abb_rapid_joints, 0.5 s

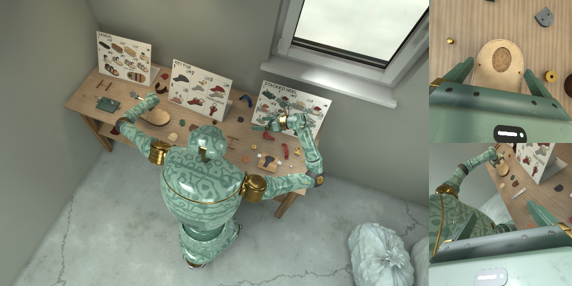R joints 77 56 -30 116 -83 97 -28, 411 -159 404, -2 85 -52, 88 -23 -41, 110. L joints 60 72 -67 79 73 -91 -52, 468 642 33, 3 56 -83, 100 -9 -2, 110. Torso joints 265. Base. Camera -377 -247 1589, 44 19 -88, 38 -93 -1
T_ROB_R: MoveAbsJ [76.9,56.4,-30.2,115.6,-82.6,96.5,-27.9], vmax, fine, tool0;
T_ROB_R: g_MoveTo 110.0;
T_ROB_L: MoveAbsJ [59.9,71.7,-67.3,79.5,73.1,-91.5,-51.8], vmax, fine, tool0;
T_ROB_L: g_MoveTo 110.0;
Set_torso [265.2];
Set_base [0.0,0.0,0.0];

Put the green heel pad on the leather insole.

T_ROB_L: MoveAbsJ [60.8,76.3,-66.5,93.5,73.7,-98.3,-47.7], vmax, fine, tool0;
T_ROB_L: g_MoveTo 104.0;
Set_base [0.1,-0.2,0.0];
